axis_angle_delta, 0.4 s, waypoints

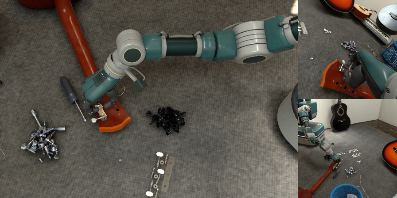R 600 -483 69, 3 16 -99, 98 -22 0, 4, tips 17 33 107, 18 61 108, 6 43 74, -10 40 66, -21 39 59. Camera 823 -87 1004, -34 -33 -88, -80 60 8

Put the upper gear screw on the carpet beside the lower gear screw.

position: 0.0 -0.3 -0.7; rotation: -0.82 -0.23 -0.52 0.2; gripper: 0.5; index: 0.0 0.0 0.0; middle: 0.0 0.0 0.0; ring: 0.0 -0.1 0.0; little: 0.0 0.0 0.1
